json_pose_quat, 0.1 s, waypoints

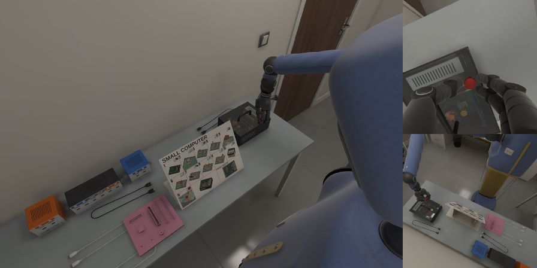R 657 -698 123, 0 0 -100, -87 50 0, 27, tips 0 -25 177, 15 24 178, -15 24 178. Base. Camera 135 196 1065, 52 -42 -74, -65 -76 -3
{"arm": {"position": [0.657, -0.698, 0.123], "rotation": [0.001, 0.501, -0.865, 0.001], "gripper": 0.027, "thumb": [0.000, -0.025, 0.177], "index": [0.015, 0.024, 0.178], "middle": [-0.015, 0.024, 0.178]}, "base": [0.000, 0.000, 0.000]}

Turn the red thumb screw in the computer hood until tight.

{"arm": {"position": [0.658, -0.697, 0.123], "rotation": [0.001, 0.667, -0.745, 0.001], "gripper": 0.026, "index": [0.015, 0.024, 0.179]}}
